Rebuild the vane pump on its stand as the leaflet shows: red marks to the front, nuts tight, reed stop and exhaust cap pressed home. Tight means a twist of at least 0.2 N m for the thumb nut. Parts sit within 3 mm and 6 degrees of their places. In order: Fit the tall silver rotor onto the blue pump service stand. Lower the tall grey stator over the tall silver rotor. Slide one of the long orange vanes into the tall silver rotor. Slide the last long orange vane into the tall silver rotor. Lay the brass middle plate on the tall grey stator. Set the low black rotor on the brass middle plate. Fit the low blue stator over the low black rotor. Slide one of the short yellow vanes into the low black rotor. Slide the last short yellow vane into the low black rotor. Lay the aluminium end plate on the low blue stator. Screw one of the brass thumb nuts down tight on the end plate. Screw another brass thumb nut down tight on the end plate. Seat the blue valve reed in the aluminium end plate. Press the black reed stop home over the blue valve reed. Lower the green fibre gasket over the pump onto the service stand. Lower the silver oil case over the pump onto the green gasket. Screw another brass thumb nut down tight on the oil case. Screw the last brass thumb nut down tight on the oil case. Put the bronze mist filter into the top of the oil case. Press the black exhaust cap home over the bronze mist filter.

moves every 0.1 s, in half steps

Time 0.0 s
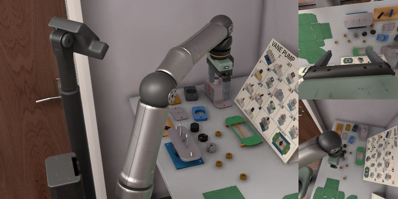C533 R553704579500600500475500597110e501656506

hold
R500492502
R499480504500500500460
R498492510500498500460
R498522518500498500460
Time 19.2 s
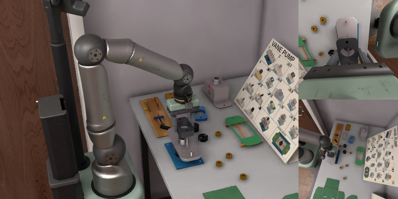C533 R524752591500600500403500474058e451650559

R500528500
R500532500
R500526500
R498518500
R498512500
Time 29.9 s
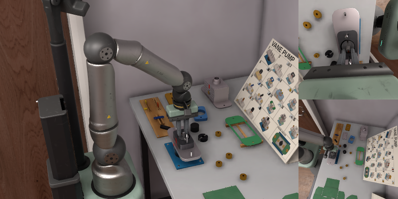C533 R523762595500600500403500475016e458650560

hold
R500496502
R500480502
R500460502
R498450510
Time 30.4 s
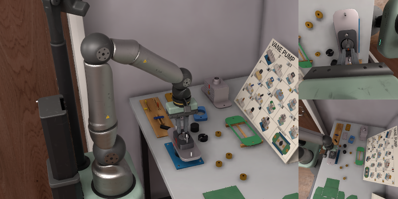C533 R523757595500600500403500475016e455650560

R495448521
R490456535
R486466546
R483476560
R480486573
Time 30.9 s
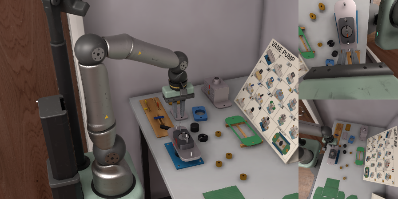C533 R520746606501600500403501475016e452650559

R475498585
R473508594502500500504
R472514602
R471518604
R471522604
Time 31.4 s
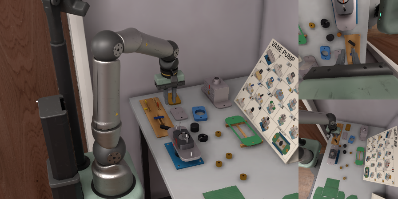C533 R513748633500600500403500475020e465650566

R471524604
R470526602
R470530600
R473536596e563534567
R477540587
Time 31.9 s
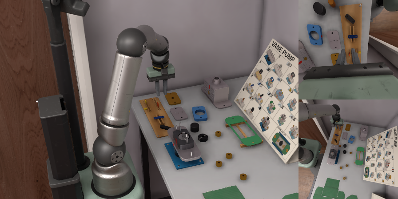C533 R505756661500600500403500475020e484657582

R481544570
R485546552
R491540531
R497532516
R499518504
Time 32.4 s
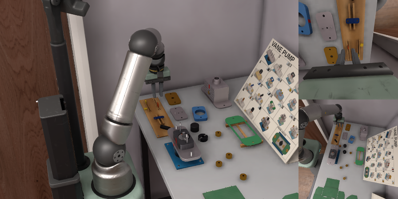C533 R501767673500600500403500475020e491665595

R500506500
hold
hold
R500514500
R500528500500498500500
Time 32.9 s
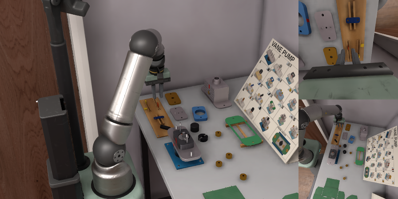C533 R501769673500600500403501475020e492665595

R500532500
R500528500500498500500
R500524500
R500520500
R500510500
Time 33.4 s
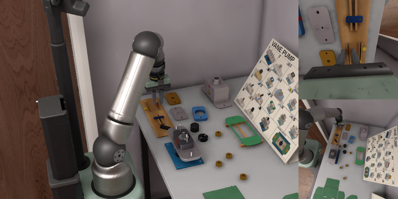C533 R501777673500600500404500473020e494668598

hold
hold
R500500500500500500480
hold
hold
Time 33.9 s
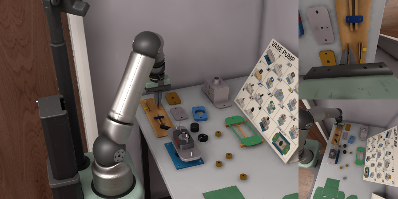C533 R501777673500600500404500473003e494668599

hold
R500490500
R500472498
R503454495
R505442489
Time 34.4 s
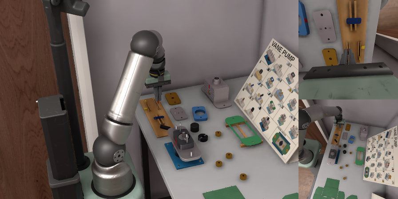C533 R502770672500600500404501473003e492665596

R505440479
R508444465
R513448452
R517452440
R522456427
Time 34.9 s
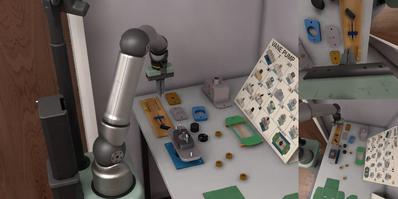C533 R505755660500600501404501473003e484657583

R524462417
R526466407
R528472402
R528476398
R529476396
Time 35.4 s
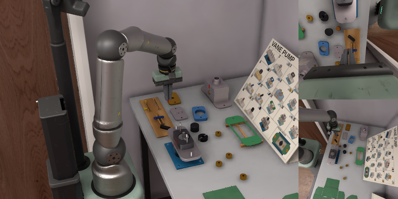C533 R512746633500600501404501473003e466651566

R529478396
R528480398498502502500
R528482400
R528488400
R527496406
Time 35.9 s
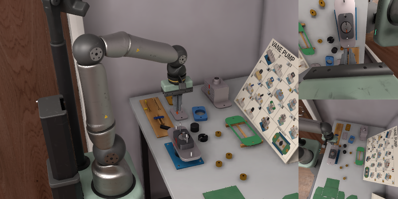C533 R520742605500600501403500474003e450650560

R524504417
R522514429
R519524443
R514534456
R509542469
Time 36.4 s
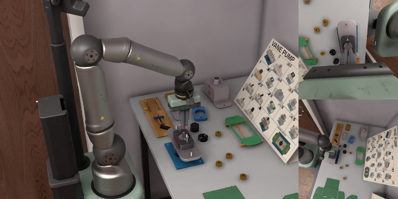C533 R525748588499600500403500474003e448650559

R504542482
R502536492
R500524498
R500512500
hold
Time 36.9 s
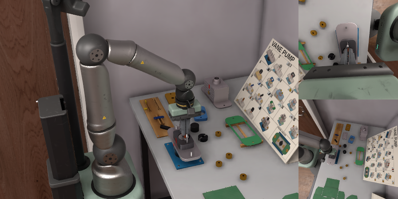C533 R525755587500600500403500474003e453650559

hold
R500504500
R500508500
R500510500
R500512500500500498500
R500512500
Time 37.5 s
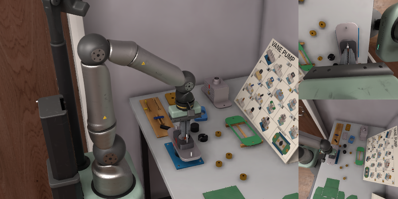C533 R525757587500600500403500474003e454650559

R500510500
R500506500
hold
hold
R500512500
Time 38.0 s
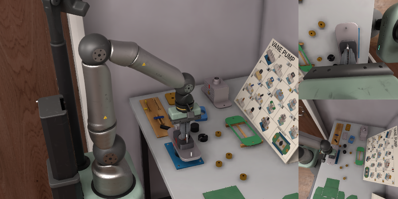C533 R525759587500600500403500474003e454650559

R500522500
R500516500
R500504500500500500513
hold
hold
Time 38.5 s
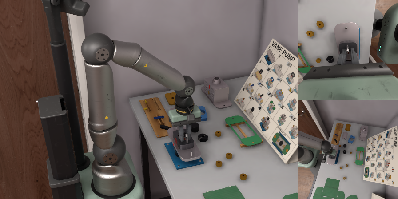C533 R525762587500600500403500474016e457650560

hold
R500498500
R500480500
R500460500
R498452508
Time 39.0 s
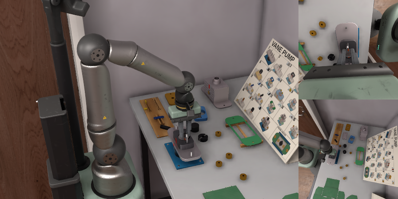C533 R525756587501600500403501474016e453650559

R500454518
R498462536
R497474553
R496486573
R495494589
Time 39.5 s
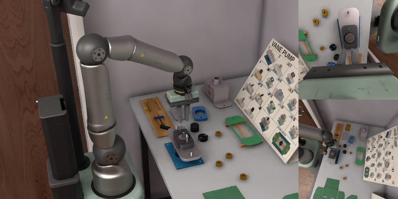C533 R524748601500600500403500474016e453650559

R493502599500502500500
R492510605500502500540
R493516607502502500540
R493518607502502500540
R493518607502500500517
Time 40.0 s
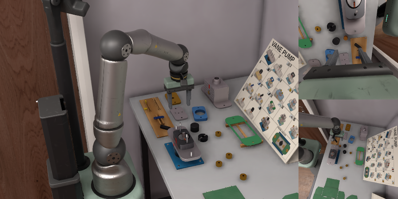C533 R522751631500600500403500476072e470651566

R493518607
R494518605500502500500
R494520605
R493520607
R494520605e555540565
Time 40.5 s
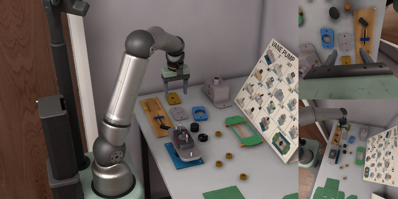C533 R520757660500600499403500476072e488659582

R494524603502502500500
R494530601
R492534594
R494538583
R497542563
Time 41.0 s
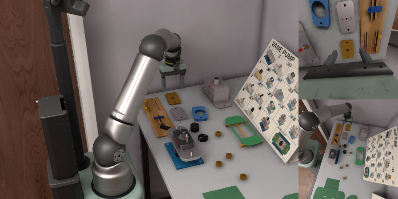C533 R519766686499600499403499478072e499673602

R498544547
R500540529
R501534513
R499518504
hold
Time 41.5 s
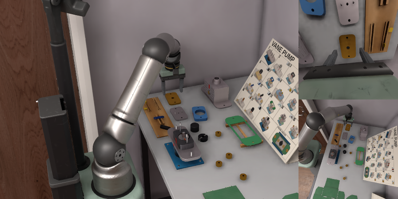C533 R518774691500600500403500477072e501679610

hold
hold
R502514498
R502528500
R502532500
R500530500
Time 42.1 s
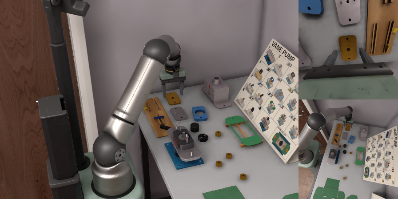C533 R519779691500600500403500477072e502681611

R500524500
R500518500
R500510500
hold
hold
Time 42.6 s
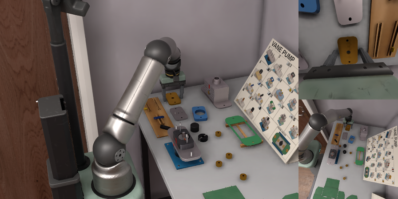C533 R519783691500600500403500477072e503683612

R500500500500500500460
R500500500500500500460
R500500500500500500460
R500500500500500500490
R500498500500500498490
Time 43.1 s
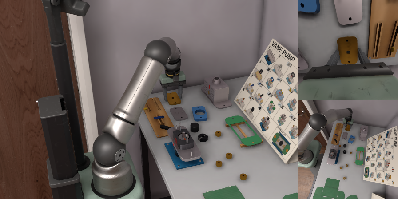C533 R519783691500600500403500477058e503683612

R500482498500500498490
R500462498
R499446494
R501438486
R502438472
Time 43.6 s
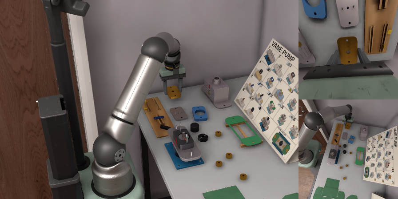C533 R519771689501600500403501477058e500678608

R503444460
R501450447
R504454435
R505458421
R505464411
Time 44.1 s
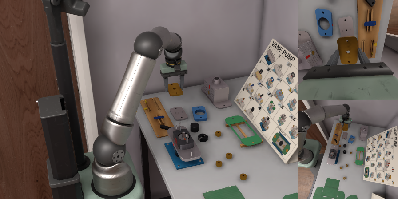C533 R520759671501600501403501477058e495666593

R505468403498498502500
R506472399
R506476397
R506480397500498500500
R506480397
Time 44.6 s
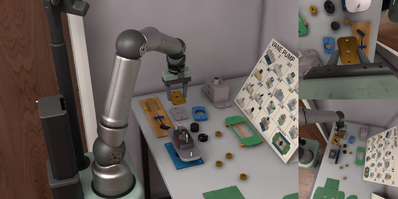C533 R521752643500600500403500476058e482655574

R506480395
R506478395
R506478395
R506480395498498500500
R506482395
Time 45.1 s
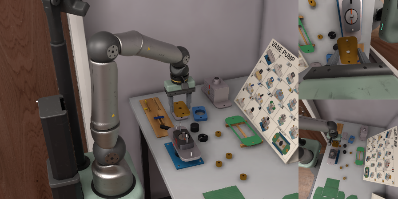C533 R523747614500600500403500475058e461650563

R506486399
R506490405
R505498419
R503504439
R504512464
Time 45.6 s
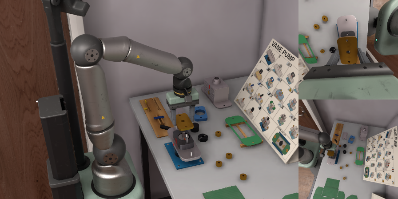C533 R524747592500600500403500475058e448650559

R501518484
R501512496
hold
hold
R500502500
R500506500500498500500
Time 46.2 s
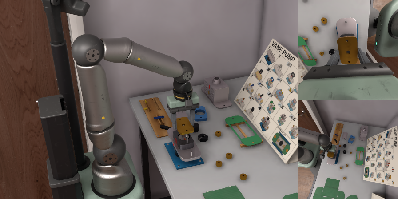C533 R524750591500600500403500475058e449650559

R500510500
R500510500
R500510500
R500508500
R500504500
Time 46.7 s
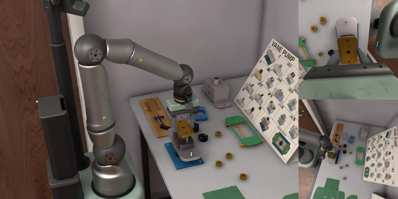C533 R524753591500600500403500474058e451650559

hold
hold
R500508500
R500516500
R500516500
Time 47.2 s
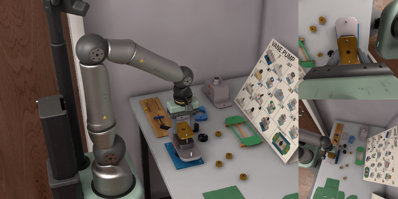C533 R524755591500600500403500474058e453650559

R500512500
R500512500
R500514500
R500518500
R500520500
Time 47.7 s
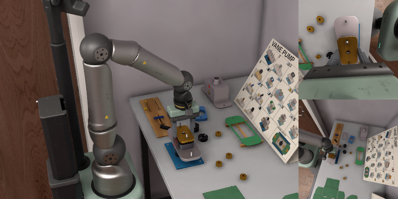C533 R524760591500600500403500474058e456650560

R500512500
R500504500500500500514
hold
hold
hold
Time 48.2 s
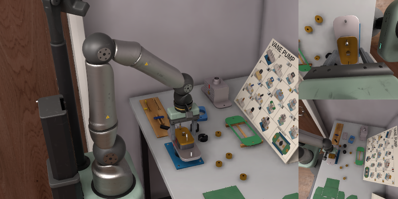C533 R524762591500600500403500474072e457650560

R500496500
R500480500
R500462500500502500500
R503442505500508500500
R507432508500514500500
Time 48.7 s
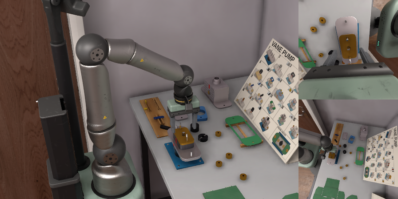C533 R524752592500600500402500478072e452650559

R514440513500520500500
R519456518500522500500
R525476526500522502500
R530494533500524500500
R537518539500528500500
